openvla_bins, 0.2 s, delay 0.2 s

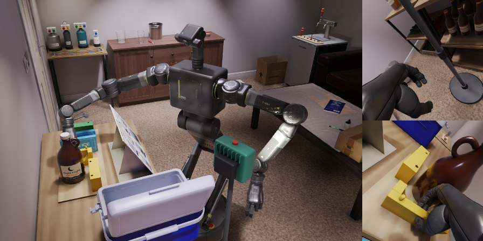R -584 171 1669, 0 87 49, 32 47 -82, 20, tips 15 29 124, 24 64 125, 7 64 125, -10 40 66, -21 39 60. L 334 438 1476, 0 87 49, 26 -47 84, 40, tips 15 -19 125, 24 -74 125, 7 -75 125, -10 -40 66, -22 -39 59. Base. Camera 1817, 0 -87 -49

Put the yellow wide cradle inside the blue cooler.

128 128 128 128 128 128 4 129 139 126 127 123 126 127 123 126 128 128 126 128 127 126 128 128 128 128 128 128 106 128 128 128 128 128 128 128 128 128 128 128 128 128 128 128 128 128 128
